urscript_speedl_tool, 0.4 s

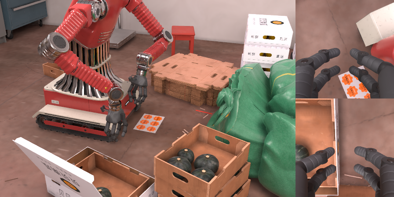R -149 904 1392, 0 100 -1, 56 0 83, 34, tips 18 -25 146, 18 25 146, -18 25 146, -18 -25 146. L -67 880 1713, -21 93 -29, -73 5 69, 16, tips 18 16 146, 18 -16 147, -18 -16 146, -18 16 147. Camera 1132, 0 45 89, 100 0 0

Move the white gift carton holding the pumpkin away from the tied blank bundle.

speedl(in_tool([0.025, 0.022, -0.055, 0.00, 0.00, 0.00]), a=5) # right
rq_move(186) # right
set_thumb([0.000, 0.000, 0.000]) # right
set_index([0.000, 0.000, 0.000]) # right
set_middle([0.000, 0.000, 0.000]) # right
set_ring([0.000, 0.000, 0.000]) # right
speedl(in_tool([0.000, 0.000, 0.000, 0.00, 0.00, 0.00]), a=5) # left
rq_move(222) # left
set_thumb([0.000, 0.000, 0.000]) # left
set_index([0.000, 0.000, 0.000]) # left
set_middle([0.000, 0.000, 0.000]) # left
set_ring([0.000, 0.000, 0.000]) # left
